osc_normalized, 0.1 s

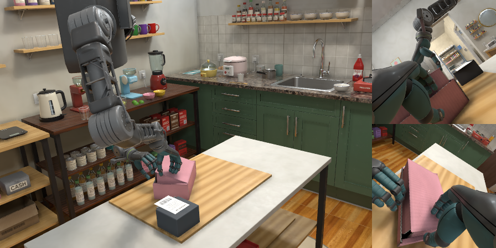R 207 -26 136, -14 -3 -99, 67 73 -12, 41, tips 15 19 124, 20 76 125, 4 75 126, -12 75 122. L 126 53 87, 53 -47 -70, -52 47 -71, 41, tips 15 -19 124, 21 -75 125, 4 -75 125, -13 -74 121. Base. Camera 358 -1312 768, -4 95 -32, 100 2 -7

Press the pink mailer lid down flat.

[0.000, 0.000, 0.000, 0.000, 0.000, 0.000, 0.14, 0.000, 0.000, 0.000, 0.000, 0.000, 0.000, 0.000, 0.000, 0.000, 0.000, 0.000, 0.000, -0.051, 0.002, 0.030, 0.000, 0.000, 0.000, 0.15, 0.000, 0.000, 0.000, 0.000, 0.000, 0.000, 0.000, 0.000, 0.000, 0.000, 0.000, 0.000, 0.000, 0.000, 0.000]
